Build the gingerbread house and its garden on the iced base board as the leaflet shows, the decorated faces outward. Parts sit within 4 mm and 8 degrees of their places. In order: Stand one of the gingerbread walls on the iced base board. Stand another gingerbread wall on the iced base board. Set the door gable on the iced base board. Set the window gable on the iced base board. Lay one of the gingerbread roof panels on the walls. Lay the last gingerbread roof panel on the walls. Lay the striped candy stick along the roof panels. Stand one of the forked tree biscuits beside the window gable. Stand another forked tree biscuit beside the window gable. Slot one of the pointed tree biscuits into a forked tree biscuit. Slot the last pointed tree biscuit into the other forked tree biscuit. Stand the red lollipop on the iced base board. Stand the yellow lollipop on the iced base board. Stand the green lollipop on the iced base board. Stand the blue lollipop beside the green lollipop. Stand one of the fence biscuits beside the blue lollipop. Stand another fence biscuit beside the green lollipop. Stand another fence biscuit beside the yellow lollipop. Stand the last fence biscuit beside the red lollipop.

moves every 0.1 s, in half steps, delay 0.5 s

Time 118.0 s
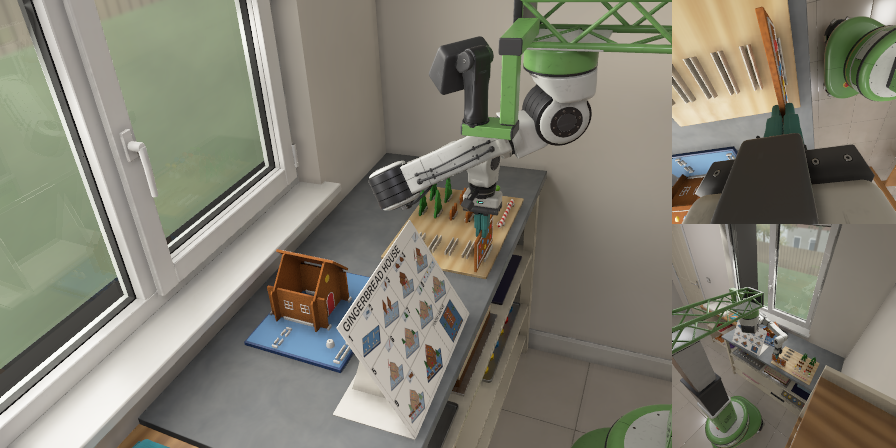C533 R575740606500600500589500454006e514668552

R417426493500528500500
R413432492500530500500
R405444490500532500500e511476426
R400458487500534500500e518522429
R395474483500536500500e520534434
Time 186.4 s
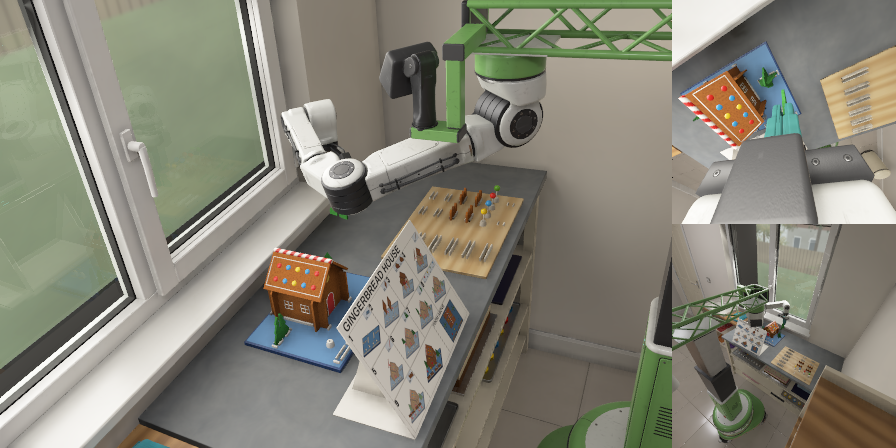C533 R472706611500600501565499576004e489657533

R440498403
R441500401
R442504403
R446518405e516494470
R448534409
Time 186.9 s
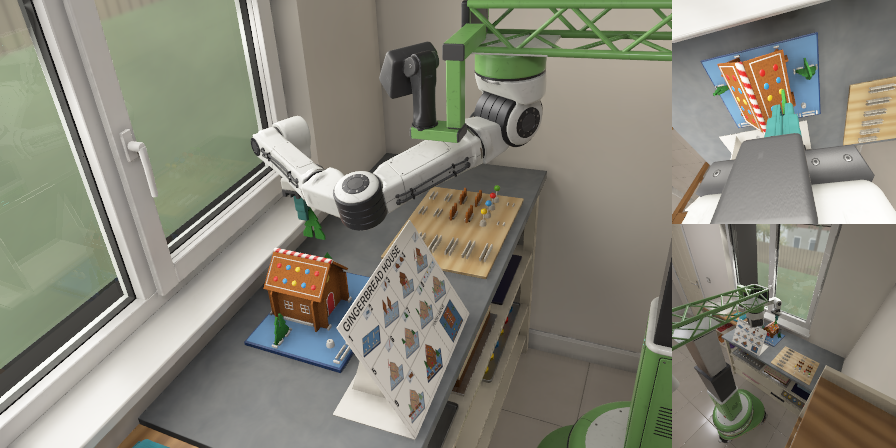C533 R454706583501600500546500589004e496656512

R454556416
R460574430
R473582449
R482582467
R492564485
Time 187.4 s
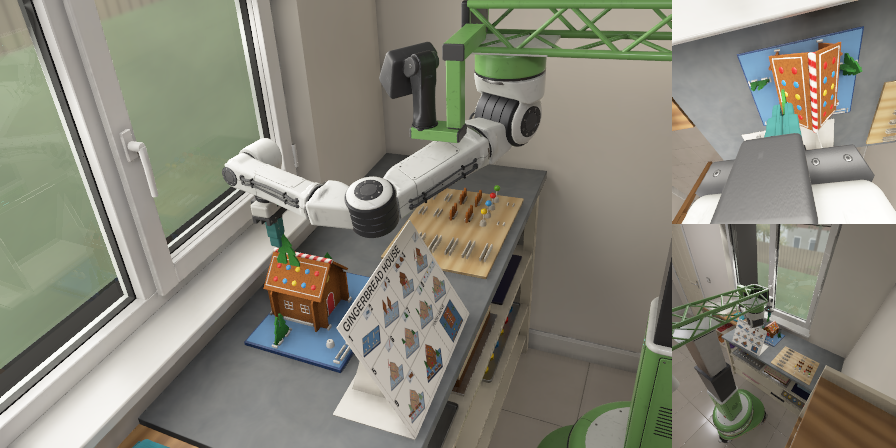C533 R440709559501600500546499589004e500655505

R497540496
R502518501
hold
hold
hold
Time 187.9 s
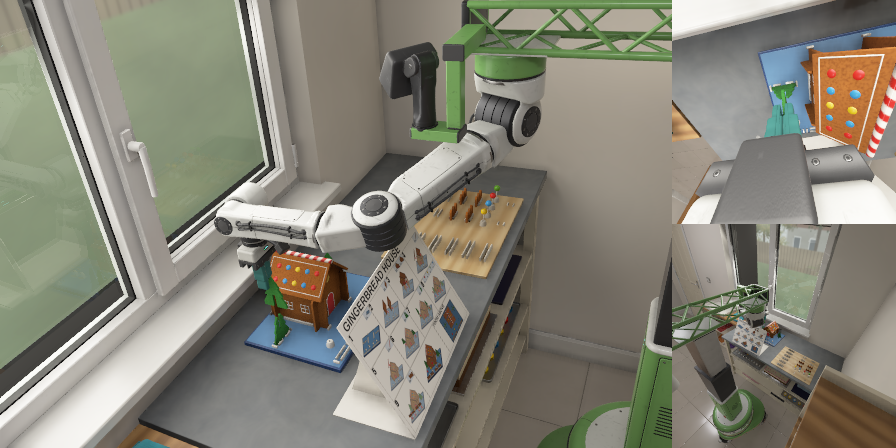C533 R432729545501600500546499589004e503663504

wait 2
R499502502
R502504501
R502508501
R502508501
R500510500
R500510500
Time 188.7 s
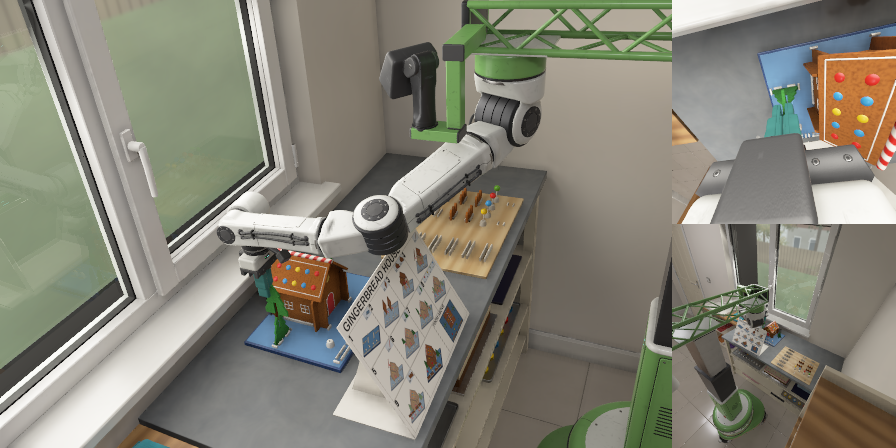C533 R431732545500600500546500589004e504666505

R500510500
R500510500
R500510500
R502510501
R502510501
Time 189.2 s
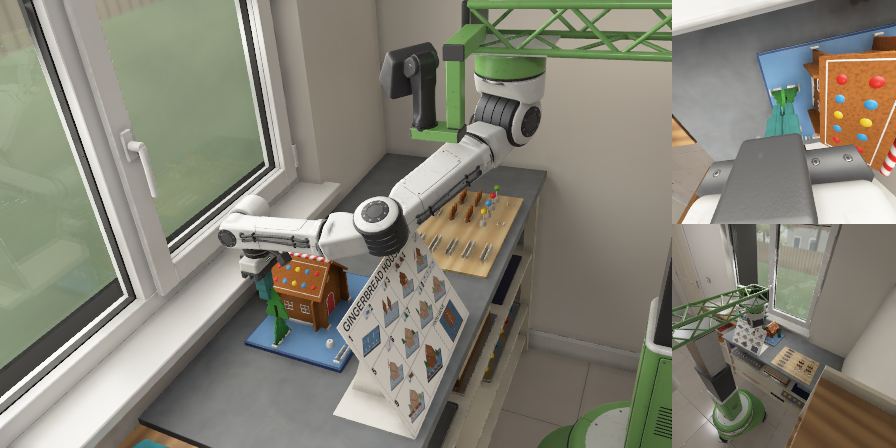C533 R432735545500600500546500589004e504667506

R500510500
R500510500
R500510500
R500510500
R500510500
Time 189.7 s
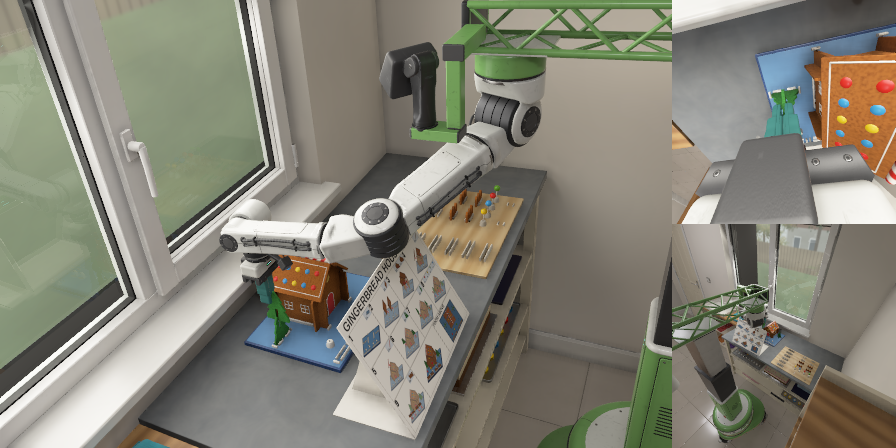C533 R432738545500600500546500589004e504669506

R500510500
R500510500
R500510500
R500510500
R502510501
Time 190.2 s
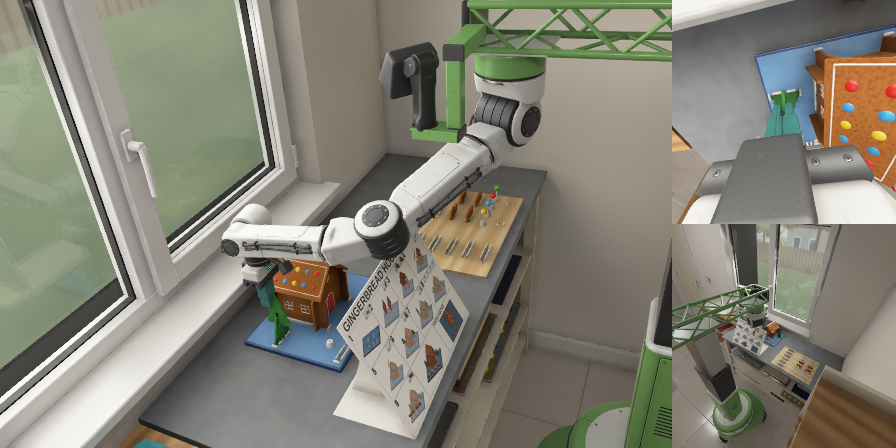C533 R432741545500600500546500589004e504670507

R502510501
R500510500
R500510500
R500510500
R501510498
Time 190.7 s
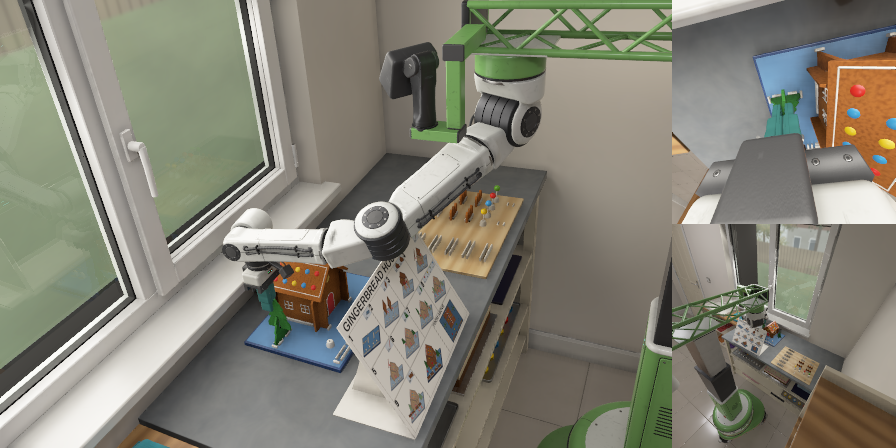C533 R432744545500600500546500589004e504671508

R501510498
R500510500
R500510500
R500508500
R502508501
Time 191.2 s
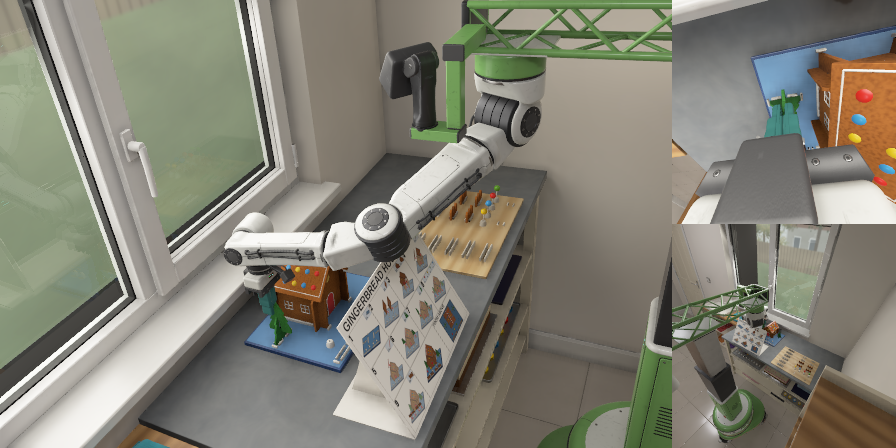C533 R432747545500600500546500589004e504673509

R501510503
R500512500
R500510500
R500510500
R500508500
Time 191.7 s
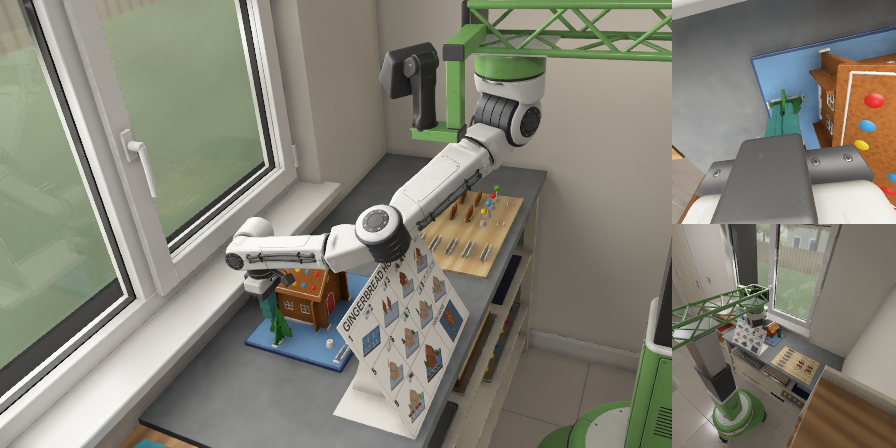C533 R432749545500600500546500589004e505674510

R500506500
hold
hold
R500500500500500500513
hold
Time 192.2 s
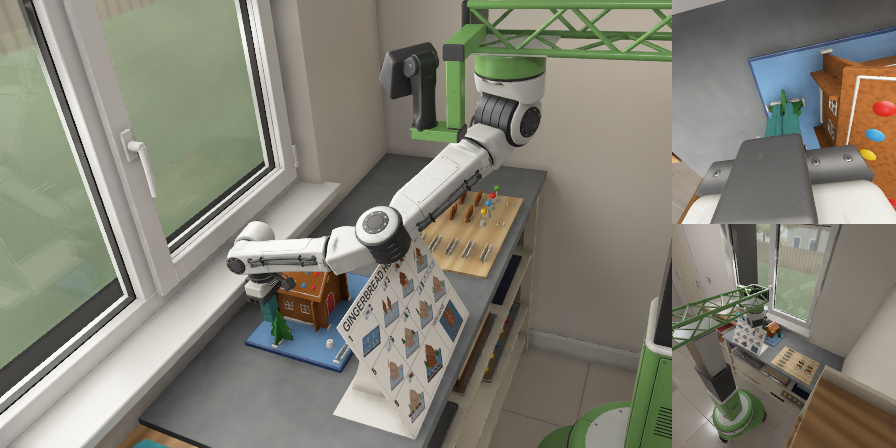C533 R432752545500600500546500589004e505675511

hold
hold
hold
hold
hold
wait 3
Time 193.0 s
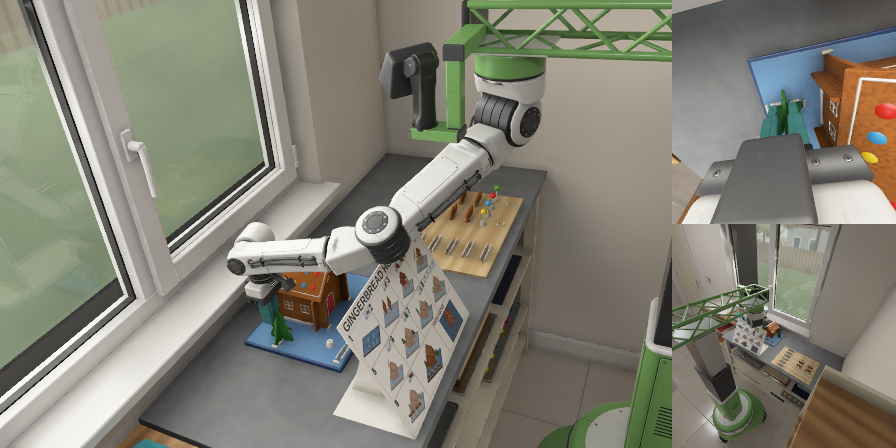C533 R432753545501600500546500589017e505676511

hold
hold
R502470501
R502440501500500500520e497468479
R506412505499502502500
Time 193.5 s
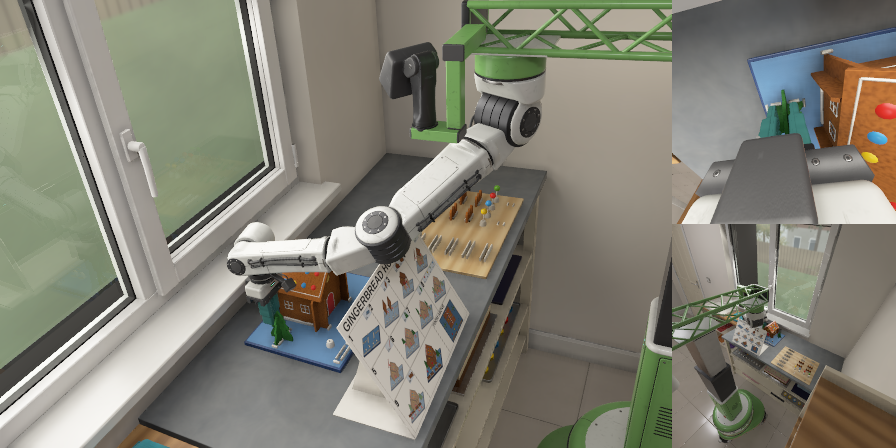C533 R432753545501600500546500589017e505676511

R516400512500508500500
R533400524500518500500
R546410538500526500500
R558432550500532500500e507474477
R566454556503536499500e509486482
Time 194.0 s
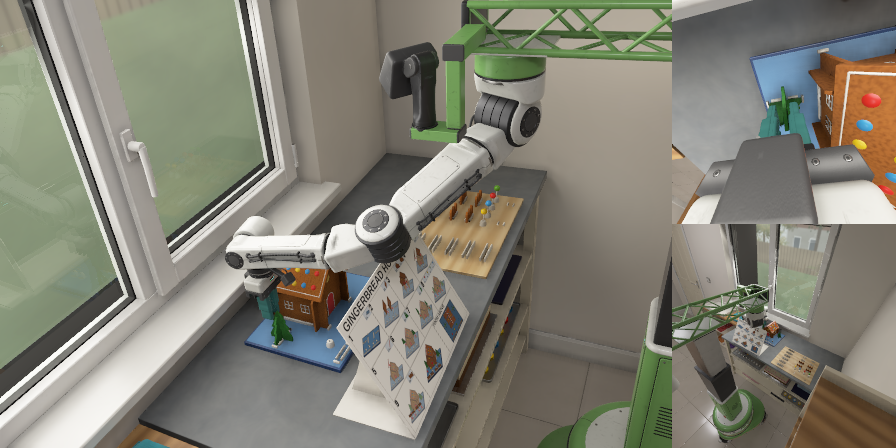C533 R432744545500600500546500589017e504670507

R572476559503538499500e509496486
R573492560502538501500
R572500559500540500500
R571500561503540499500
R571500561503538499500
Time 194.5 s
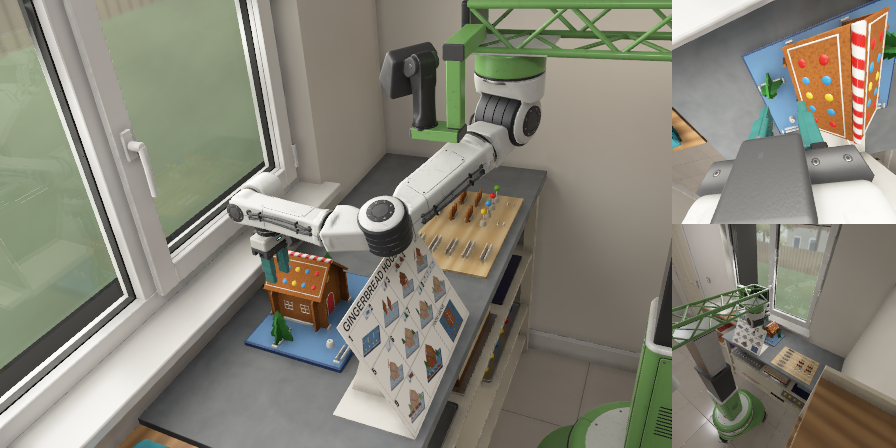C533 R441723553499600500561501579037e506664501

R572500559502538501500e496504509
R572500559502538501500e491500514
R572500559503538499500
R572500559503538499500
R572500559501538498500
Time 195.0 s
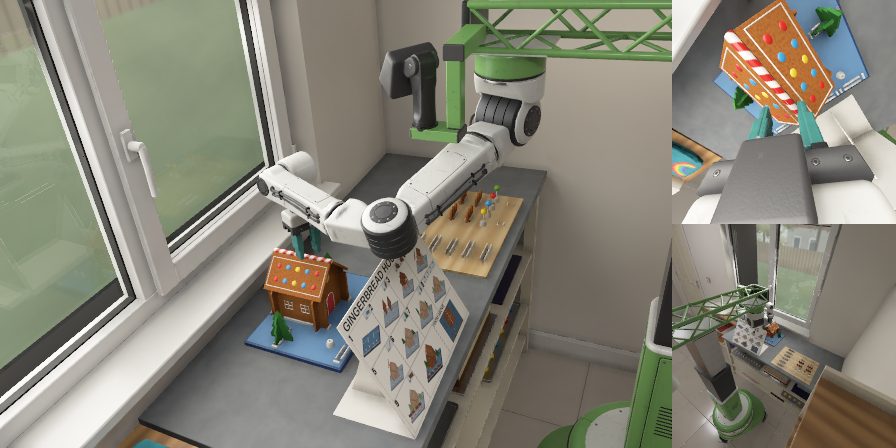C533 R460720568498600502585500553037e508665499

R570500558501538498500
R570500558503538499500
R572500559503538499500e476504542
R572498559503538499500e473500547
R572498559503538499500e472502553
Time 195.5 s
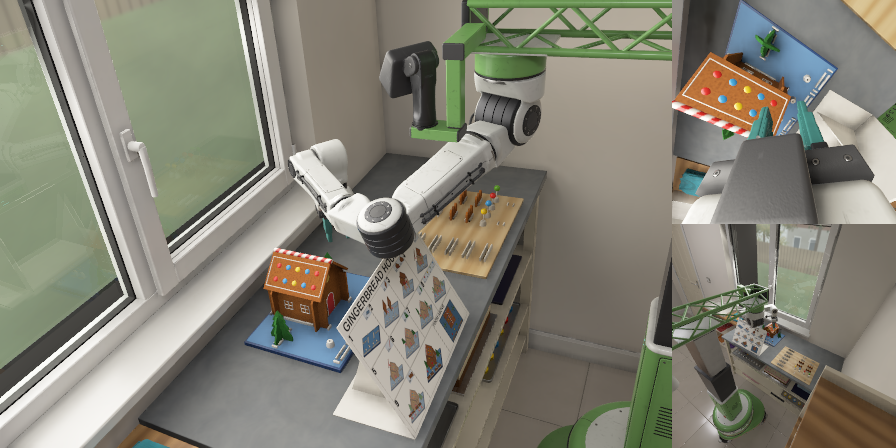C533 R479720584499600504598501520037e506666503

R573500557503538499500
R573500557503538499500
R570498558503538499500
R572500559501538498500
R572500559501538498500
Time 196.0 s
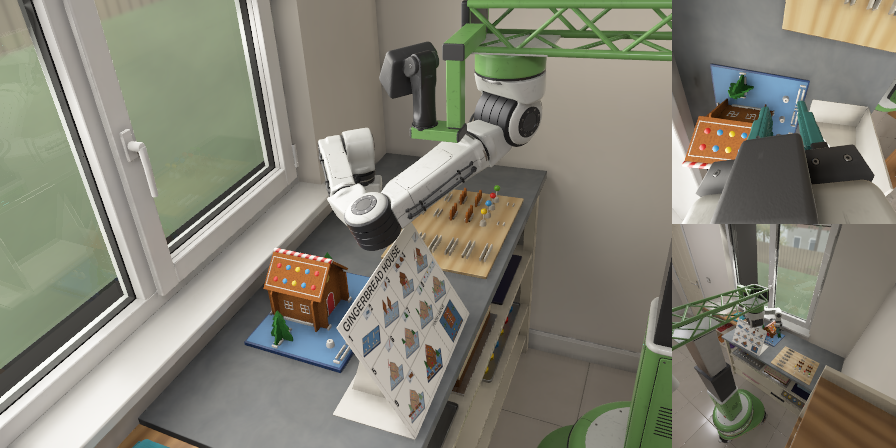C533 R500720601501600506598500481037e498668517

R573500557503538499500
R573498557503538499500
R573498557503538499500e492498591
R570500558501540498500e495496593
R571500556501538498500e503498597
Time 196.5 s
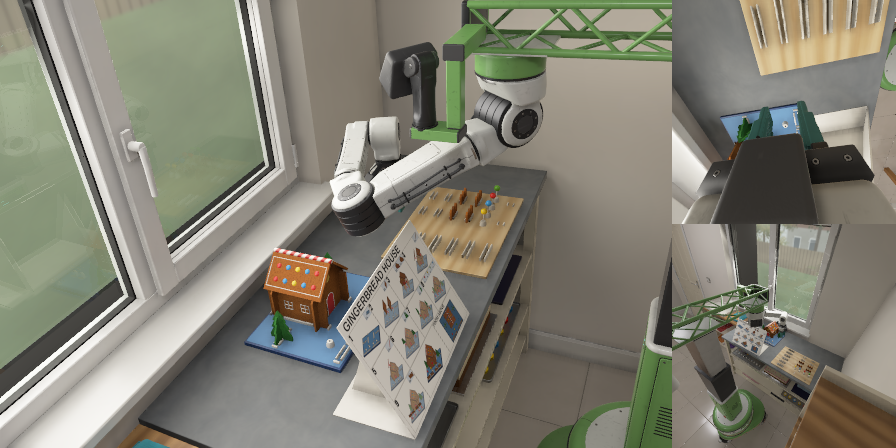C533 R520720616504600506585500448037e492670537

R573500557501538498500e507500596
R573498557503538499500
R570498558504538497500
R570500558502538496500
R571500556501538498500
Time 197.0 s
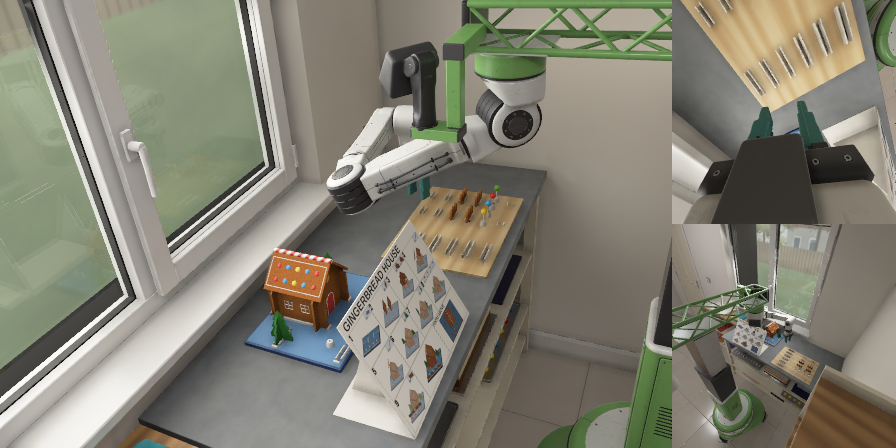C533 R537720630507600506564500423037e490670557

R573500557501538498500
R573498557501538498500
R571500556501538498500e544488585
R571500556501538498500e546488580
R571502556501538498500e551488578
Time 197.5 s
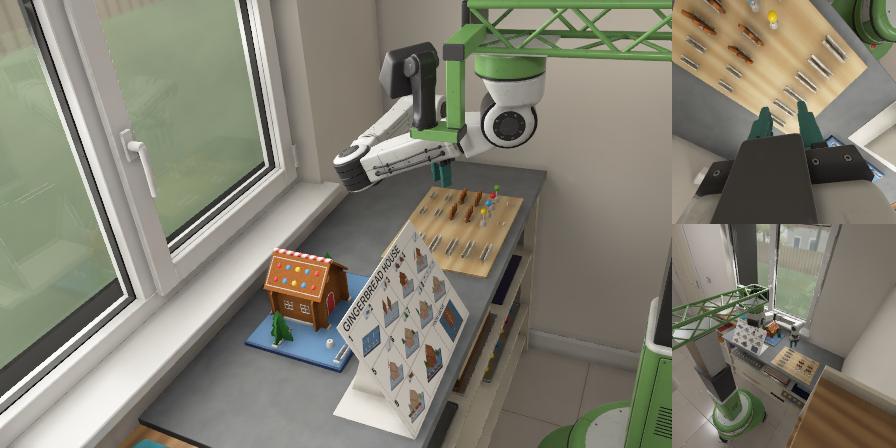C533 R556720645510599504533500406037e495670582

R571508556501538498500e557494571
R571524556502538496500e564500566
R570544553502536496500
R562568547501532498500
R552584540500528500500
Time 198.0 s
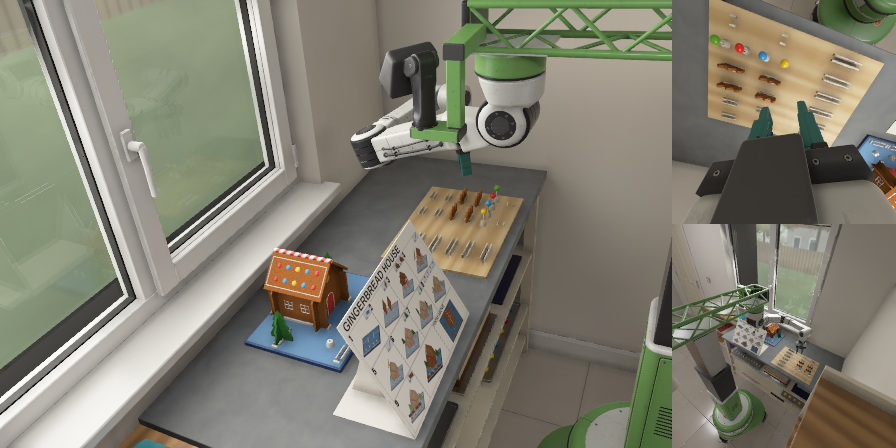C533 R577720662512599499494499400037e509667611

R536588531501520498500
R522584519501512498500
R510564507e523524502
R504540502502502501500
R499518502
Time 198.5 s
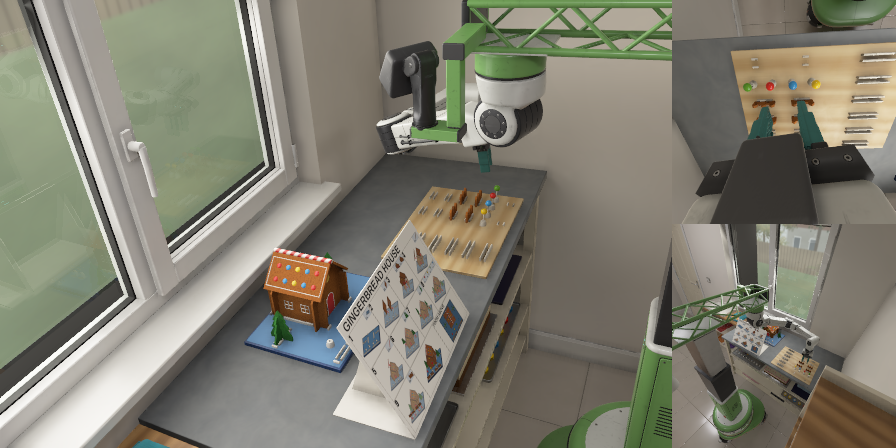C533 R595732676513599494462500407037e528671625

hold
R498500499
hold
R500504500
R500522500
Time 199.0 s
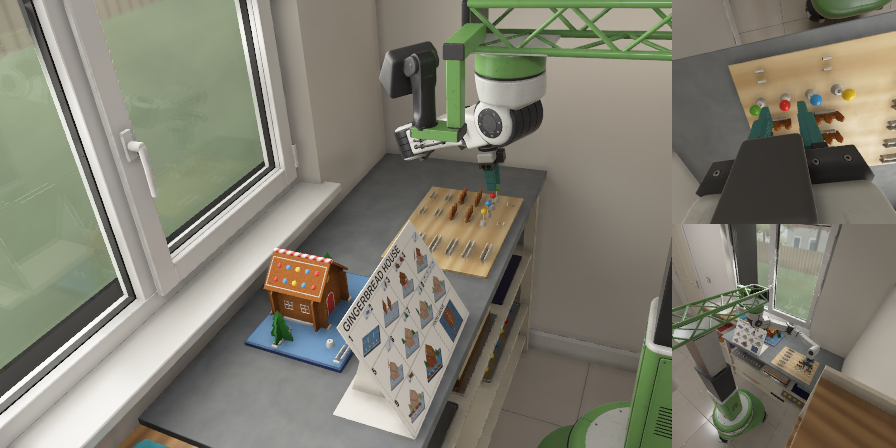C533 R600748680513599493454500411037e534676626

R501540498
R501544498
R498536499
R500520500
hold
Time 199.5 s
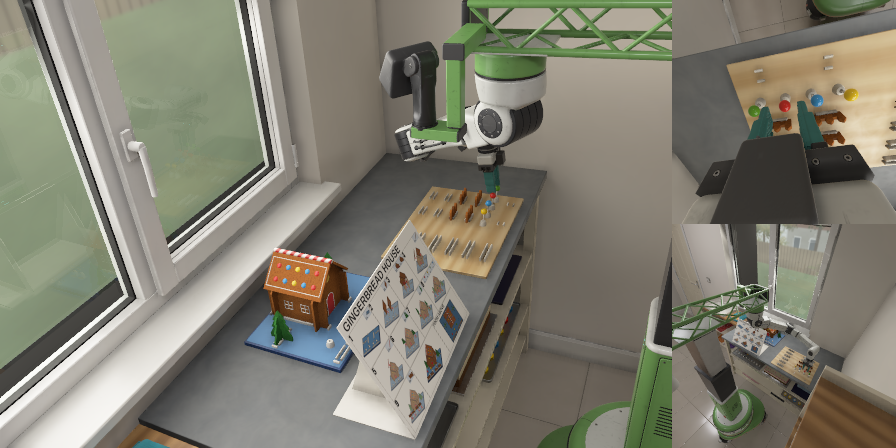C533 R599749680513599493454500411037e534677626

hold
R500498500500500500462
hold
hold
hold
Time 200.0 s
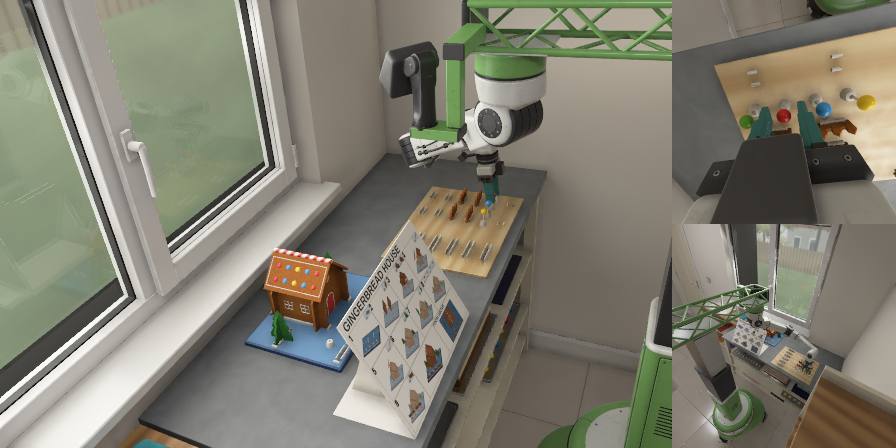C533 R599758680513599493454500411037e537681625

hold
hold
hold
hold
R500478500
R499452497
